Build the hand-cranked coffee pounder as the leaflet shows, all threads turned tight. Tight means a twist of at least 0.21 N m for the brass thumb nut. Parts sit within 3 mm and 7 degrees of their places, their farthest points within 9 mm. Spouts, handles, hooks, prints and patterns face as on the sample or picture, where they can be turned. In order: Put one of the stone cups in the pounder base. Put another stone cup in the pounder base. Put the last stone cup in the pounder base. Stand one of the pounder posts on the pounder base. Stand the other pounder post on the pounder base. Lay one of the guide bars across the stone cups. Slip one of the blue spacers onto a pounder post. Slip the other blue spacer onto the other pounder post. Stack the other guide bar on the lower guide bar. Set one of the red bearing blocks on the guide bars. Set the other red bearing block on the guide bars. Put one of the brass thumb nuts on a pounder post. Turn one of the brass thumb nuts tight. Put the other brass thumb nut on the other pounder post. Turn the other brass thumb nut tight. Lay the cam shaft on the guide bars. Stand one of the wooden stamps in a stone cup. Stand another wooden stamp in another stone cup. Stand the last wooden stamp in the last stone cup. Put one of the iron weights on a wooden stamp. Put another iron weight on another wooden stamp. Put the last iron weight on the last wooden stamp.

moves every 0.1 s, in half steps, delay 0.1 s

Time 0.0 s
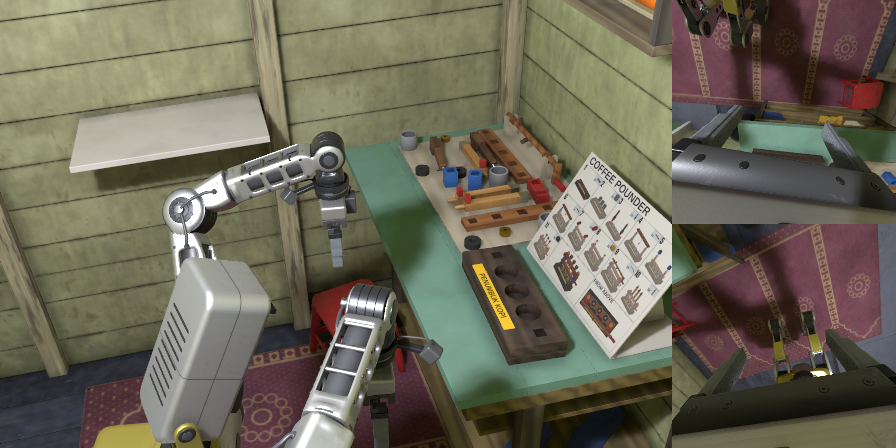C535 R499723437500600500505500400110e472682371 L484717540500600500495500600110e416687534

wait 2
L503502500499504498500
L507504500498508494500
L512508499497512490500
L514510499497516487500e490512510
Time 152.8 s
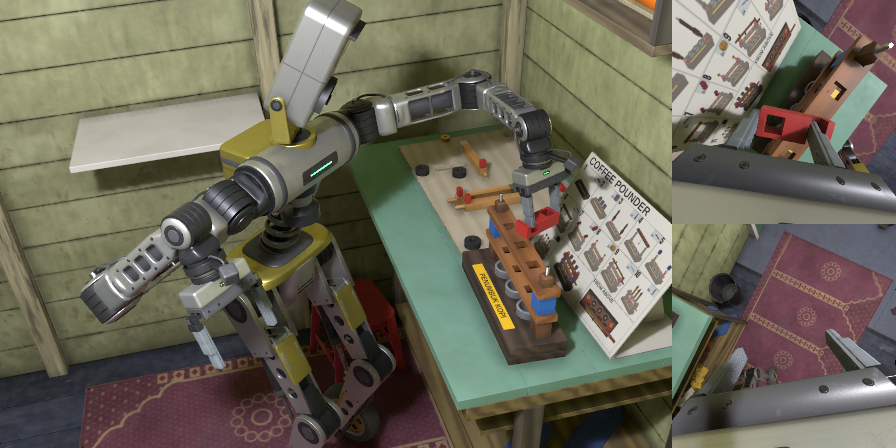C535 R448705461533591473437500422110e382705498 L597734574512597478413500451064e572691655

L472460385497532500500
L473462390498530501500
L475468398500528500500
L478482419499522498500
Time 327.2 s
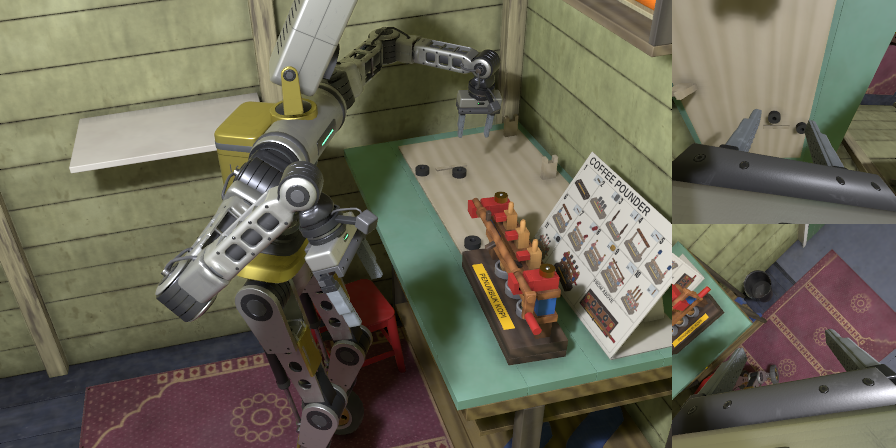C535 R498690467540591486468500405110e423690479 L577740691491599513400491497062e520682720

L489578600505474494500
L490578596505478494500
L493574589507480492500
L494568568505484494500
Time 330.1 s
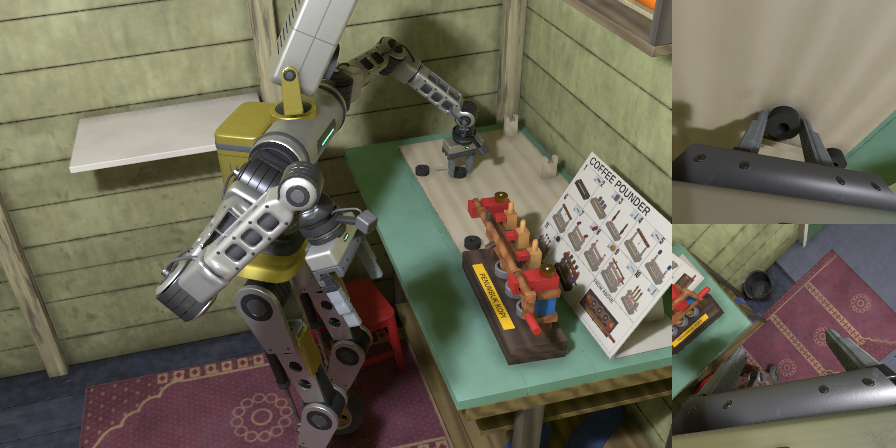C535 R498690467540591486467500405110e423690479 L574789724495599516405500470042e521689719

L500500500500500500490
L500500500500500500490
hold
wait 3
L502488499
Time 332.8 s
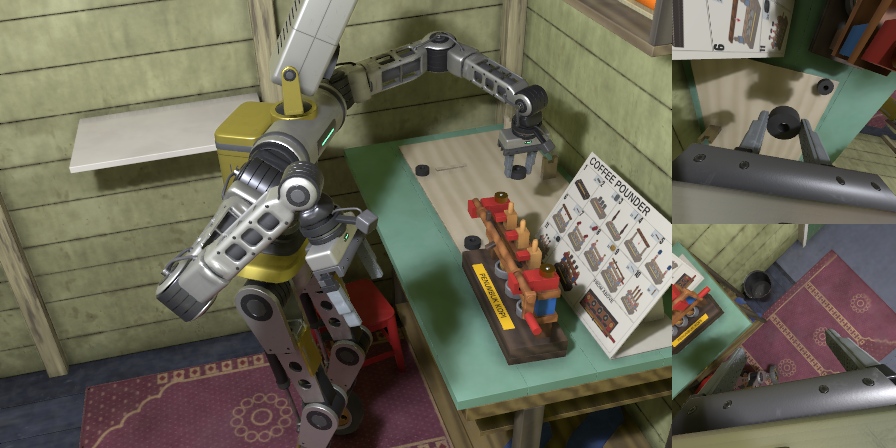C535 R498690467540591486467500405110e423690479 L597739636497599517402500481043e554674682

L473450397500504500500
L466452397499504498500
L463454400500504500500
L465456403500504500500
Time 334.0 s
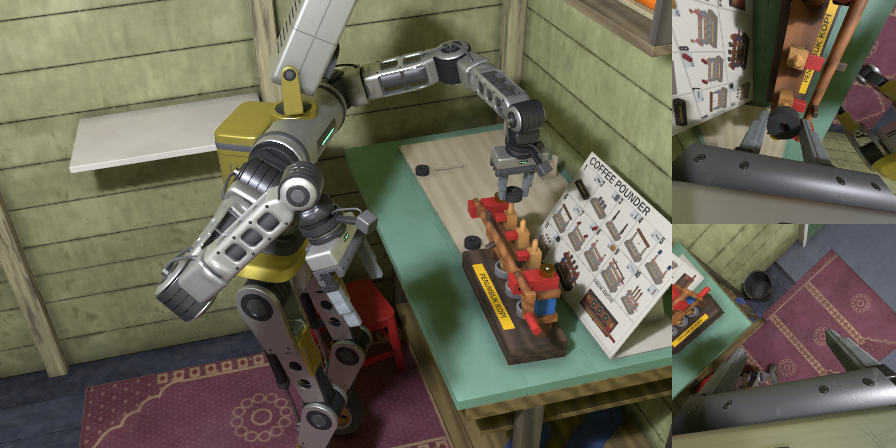C535 R498690467540591486467500405110e423690479 L583726590498598517401500486043e557668648

hold
hold
L500500503
L500502503
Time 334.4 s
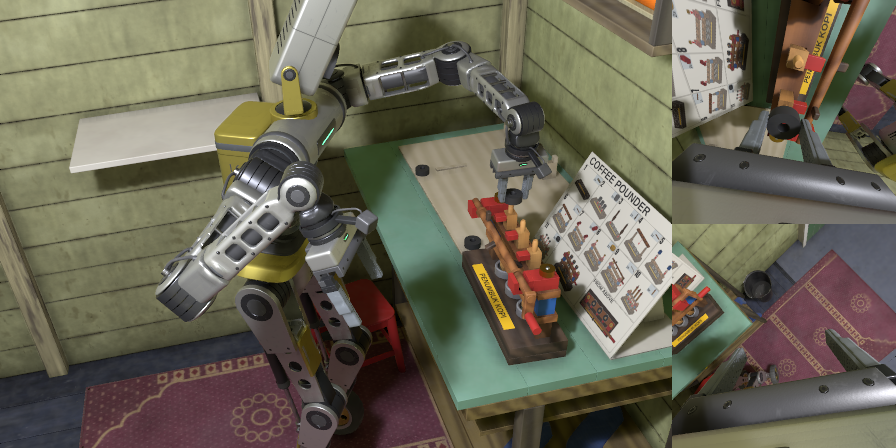C535 R498690467540591486467500405110e423690479 L583727590498598517401500487043e557668648

L500506503497500500500
L498510501
L498514501
L498518501
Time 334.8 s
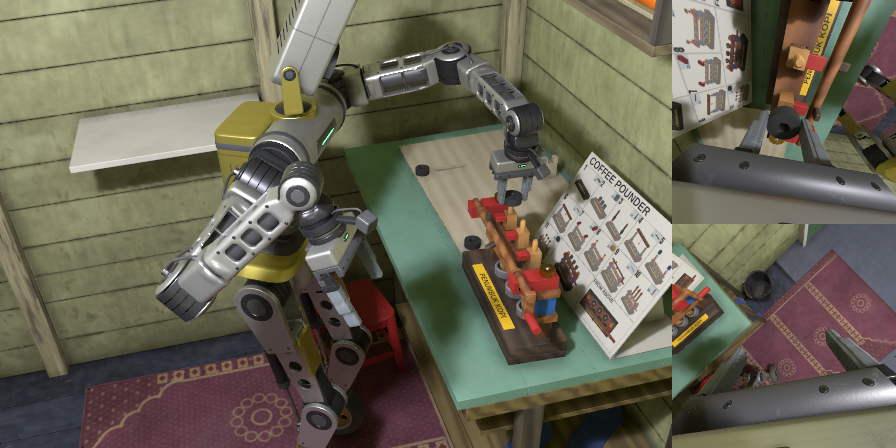C535 R498690467540591486467500405110e423690479 L583729591498599516401500487043e558669649

L500518500
L500518500
L500518500
L500518500
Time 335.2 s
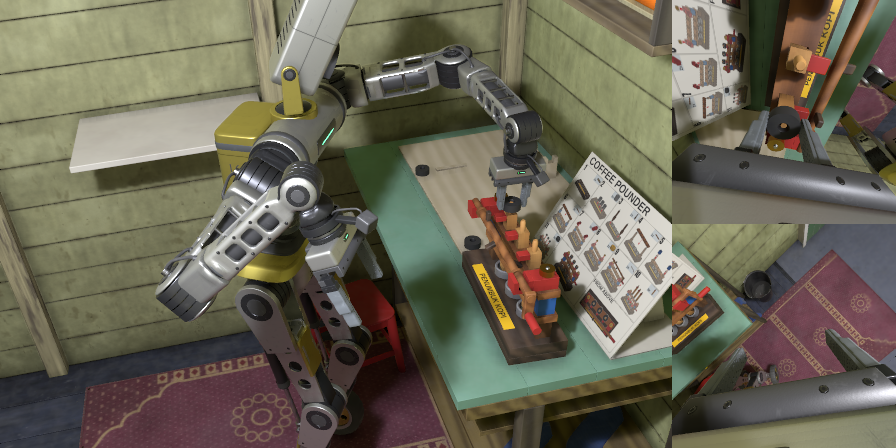C535 R498690467540591486467500405110e423690479 L583733591498599516401500487043e558671649

L500514500
L500508500
hold
hold
L500502500500500500510
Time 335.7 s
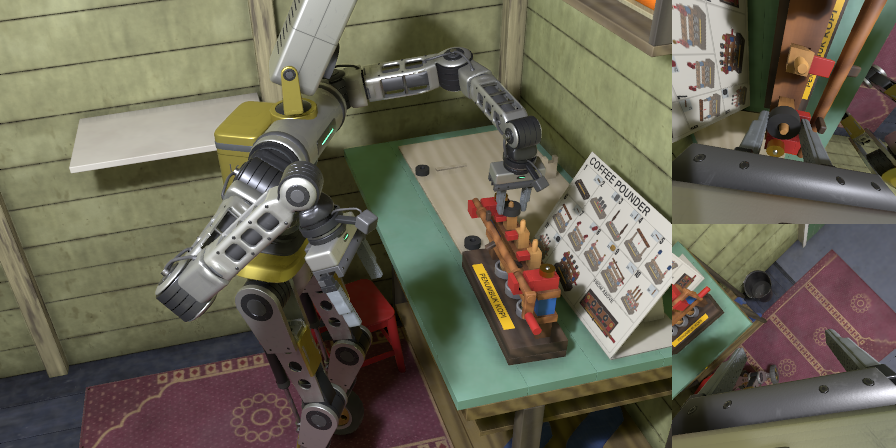C535 R497690467540591486467500405110e423690479 L583736591498599516401500487043e558672649

hold
hold
hold
L500494500
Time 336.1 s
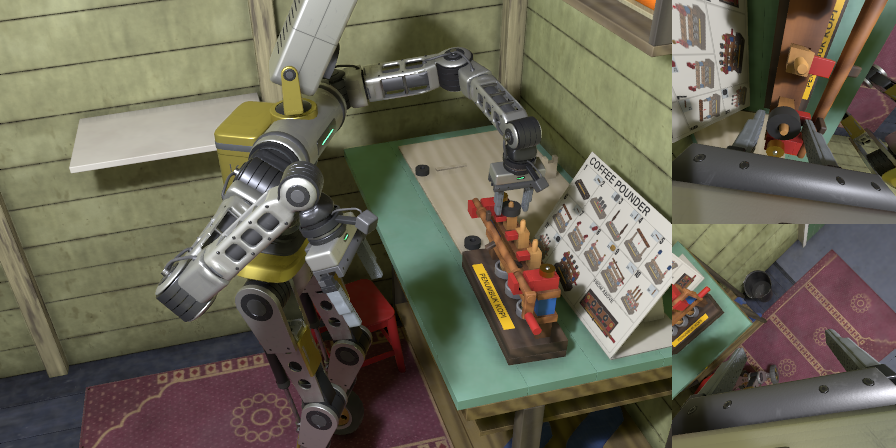C535 R498690467540591486467500405110e423690479 L583736591498599516401500487053e558673649

L500484500
L502470506500498500500
L506456518498492497500
L509454538495482494500
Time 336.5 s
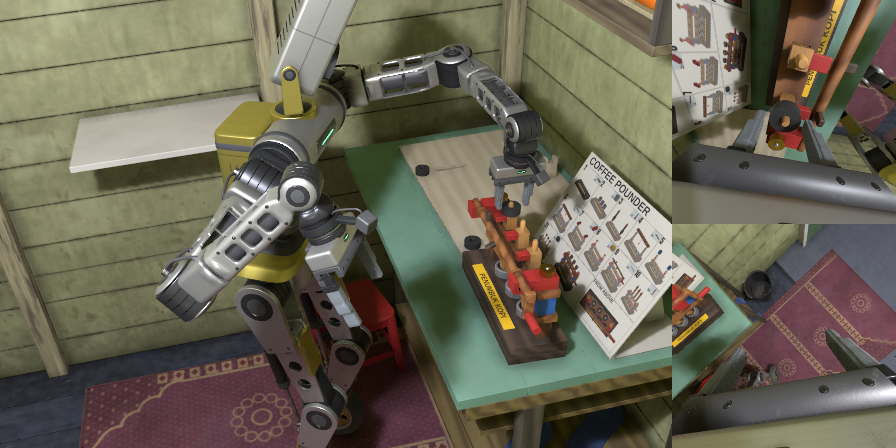C535 R498690467540591486467500405110e423690479 L583731592498599516401501486053e558671649

L512462561493474490500
L507474581489466489509
L497484591485460487500
L487500591486460488500
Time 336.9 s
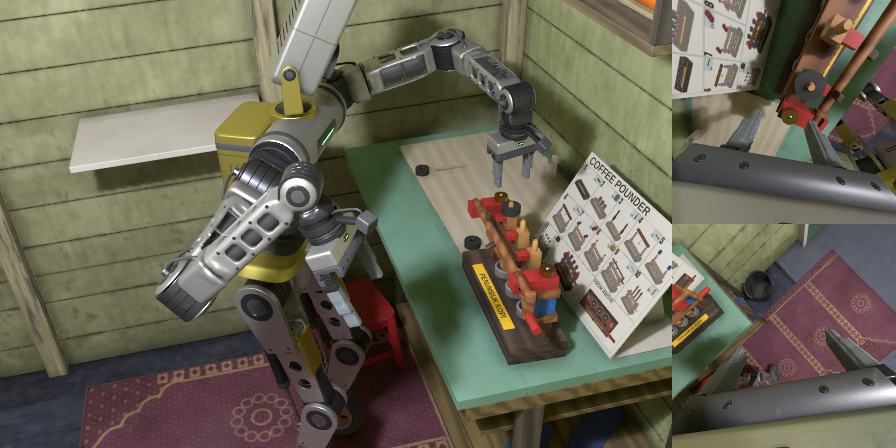C535 R498690467540591486468500405110e423690479 L585724607504600509407506464062e557667665

L477520581485462491500e462508608
L470544566484468492500
L469568552486474495500
L471590540488480497500
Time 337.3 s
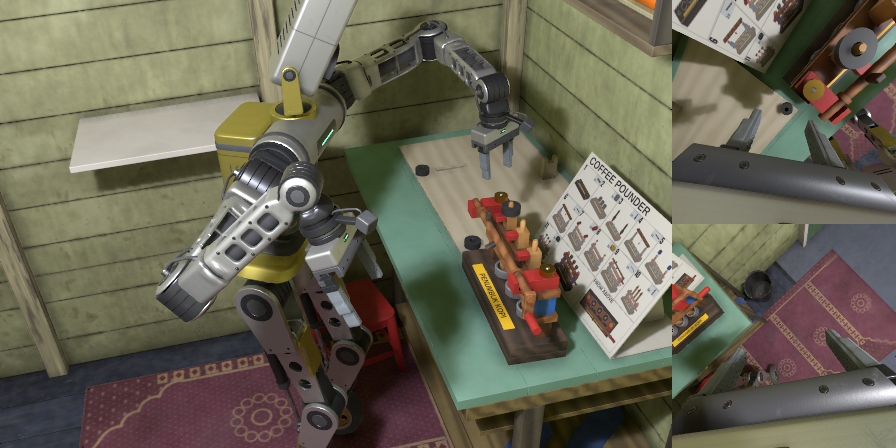C535 R497690467540591486468500405110e423690479 L580730623510599498421507440062e549669689

L472606529490484497500
L473610524492486499500
L473608521490486500500
L476598518492488499500e487532520
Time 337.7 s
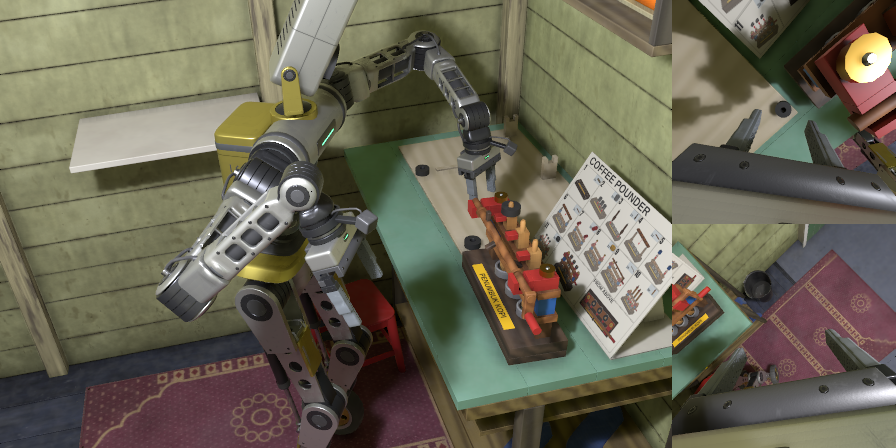C535 R498690467540591486467500405110e423690479 L574754630512599492429503429062e544679699

L483582513494492499500e496522505
L490564507497496500500
L495548504
L498532501
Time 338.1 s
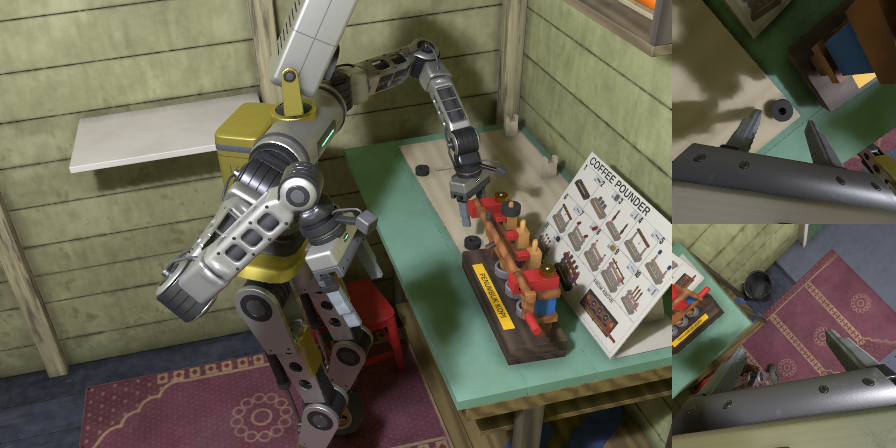C535 R498690467540591486468500405110e424690479 L570771632513599489433500426062e543686701

L500520500499500498500
L500512500
hold
hold
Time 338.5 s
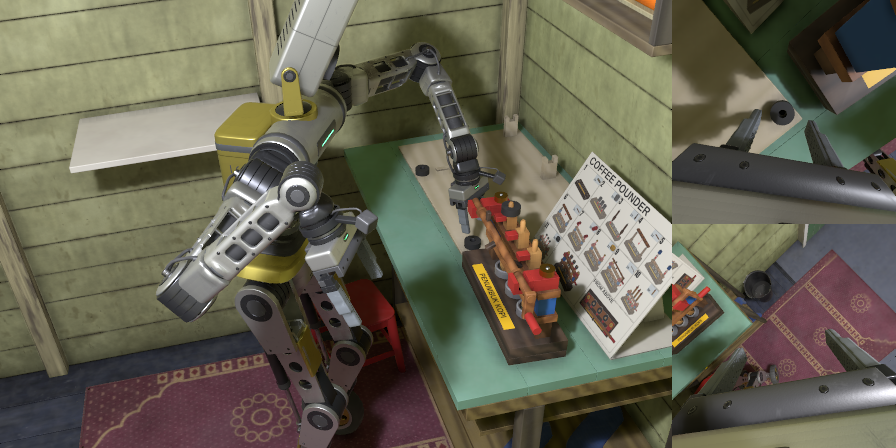C535 R498690467540591486467500405110e424690479 L570775632513598488433500426062e544688700

hold
L500508500
L500520500
L500536500
L500546500500500503500
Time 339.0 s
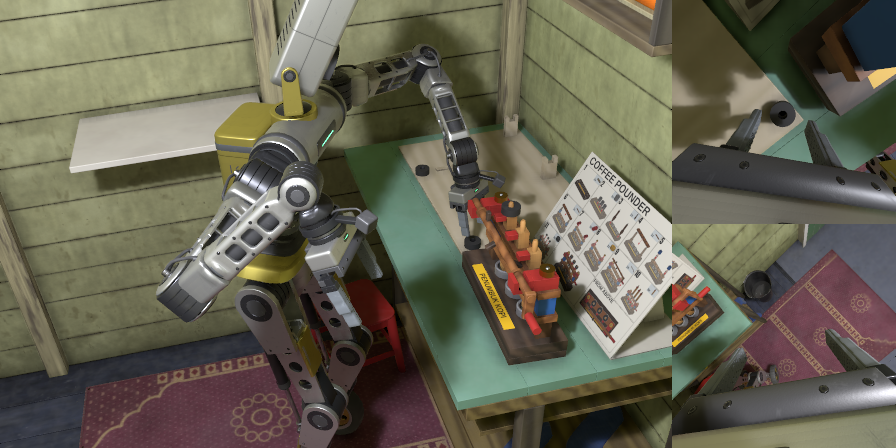C535 R498690467540591486467500405110e424690479 L570778632513598488433500426062e544689700

L498548501
L500542500500500500500
L500530500
L500518500
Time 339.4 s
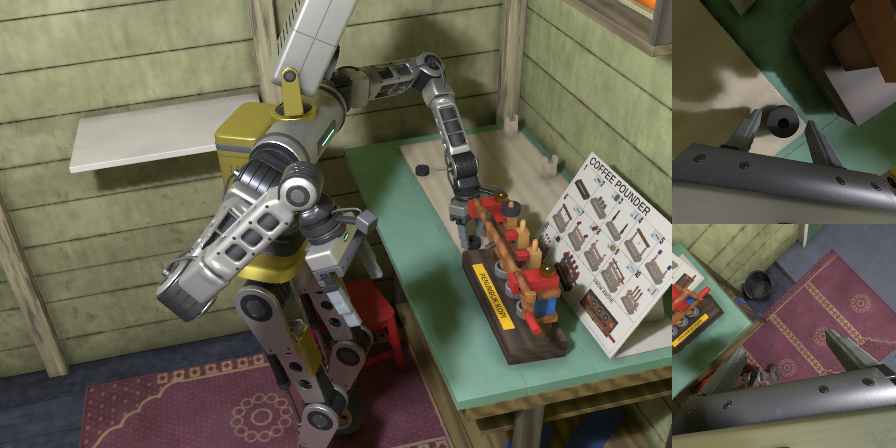C535 R498690467540591486467500405110e424690479 L570787632512599488433500426062e546693697

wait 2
L500500500500500500460
L500500500500500500460
L500500500500500500460
hold
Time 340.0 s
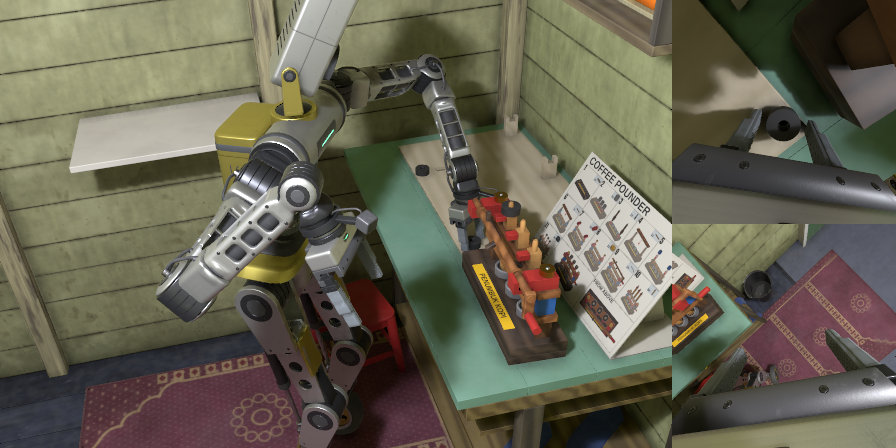C535 R498690467540591486467500405110e424690479 L570789633512599488433500426062e546695696

hold
L500500500500500500490
L500500500500500500490
L500500500500500500490
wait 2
L500488500
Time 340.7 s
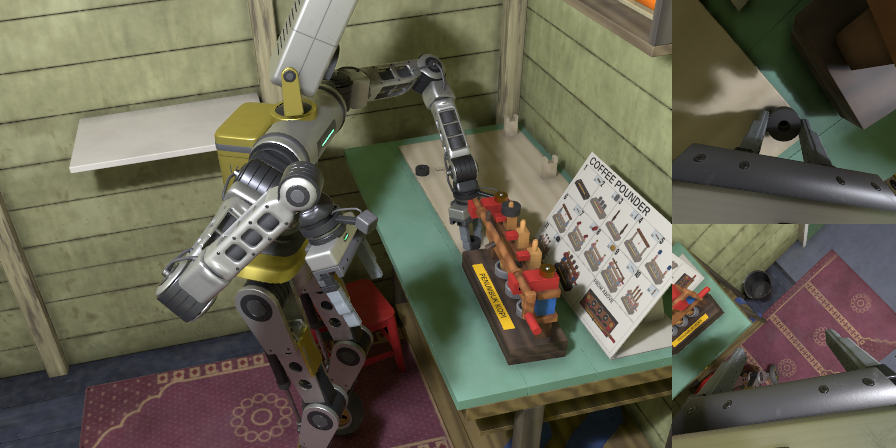C535 R498690467540591486467500405110e424690479 L570789632513599489433500426043e546695696

L500472500
L500446497e494474512
L498422497500498500500e491462517
L497400492e487456523
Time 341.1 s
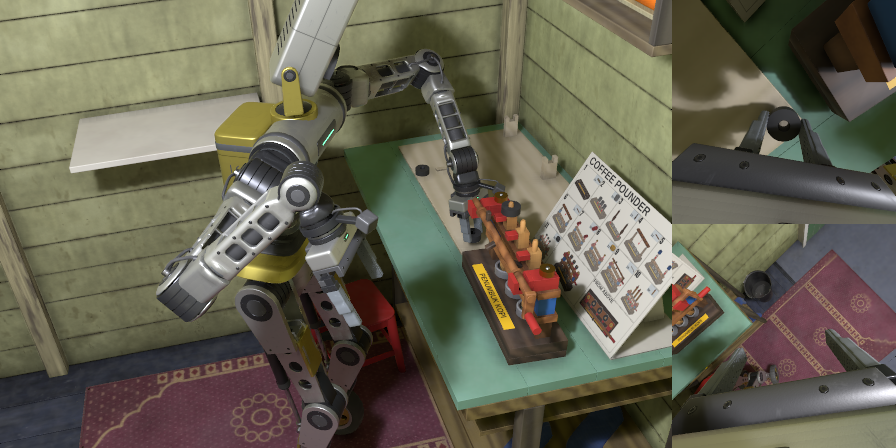C535 R498690467540591486467500405110e423690479 L570781632513599489433500426043e545692698

L495390491e487458523
L494384489500498500500e485460517
L493382488e489458511
L493382488
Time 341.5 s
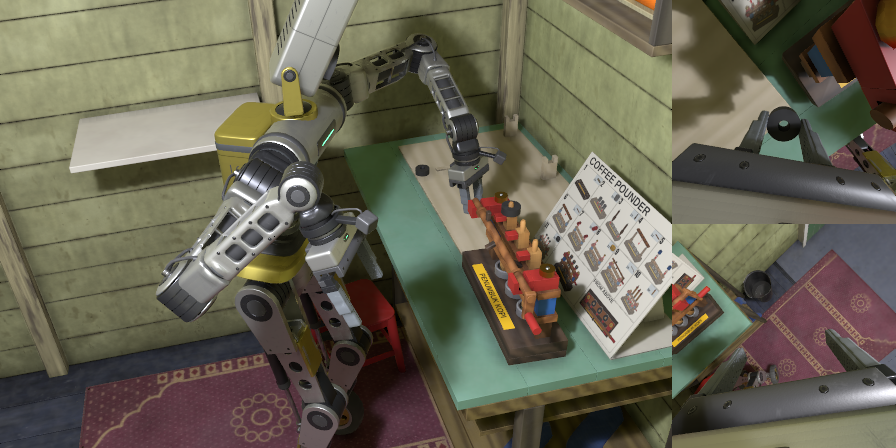C535 R498690467540591486468500405110e423690479 L569756630513598488434500424043e542682702

L493384485500498500500
L486400475500496500500
L480420457500496500500
L473448435500492500500
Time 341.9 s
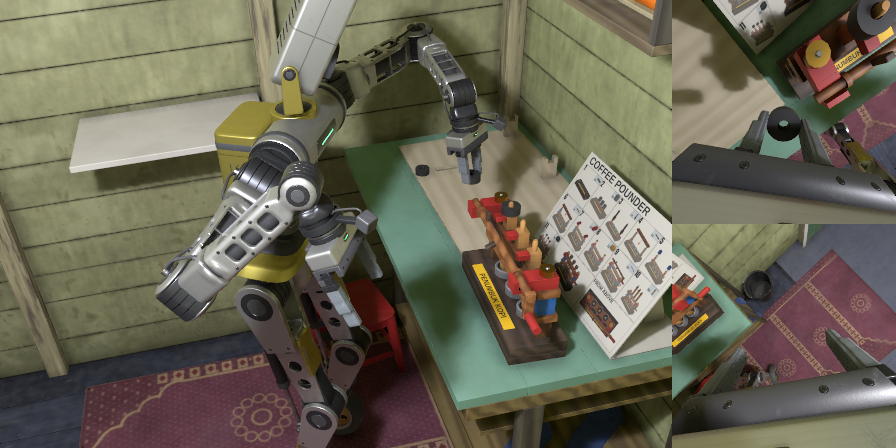C535 R498690467540591486467500405110e423690479 L567735627513598488436500423043e541674702

L468470416500488500500e544464423
L477488402500486500500e548466402
L493496392500484500500e547476391
L514498391498484501500e539486387
